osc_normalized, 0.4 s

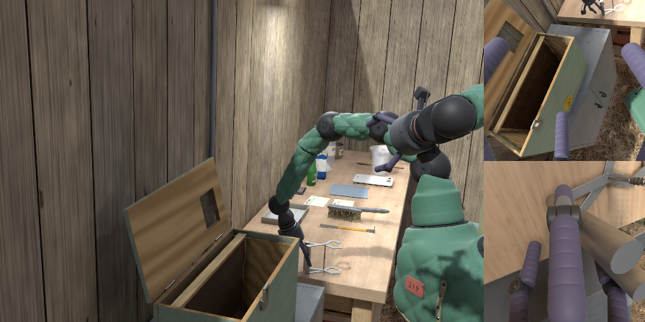R 182 -602 918, -38 16 -91, -84 36 41, 62. L 439 72 1526, -15 -89 -43, -99 14 5, 102. Camera 1268 1025 1800, -44 -86 -25, -90 44 3

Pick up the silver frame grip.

[-0.003, -0.003, 0.014, 0.000, 0.000, 0.000, 0.20, 0.000, 0.000, 0.000, 0.000, 0.000, 0.000, -1.00]
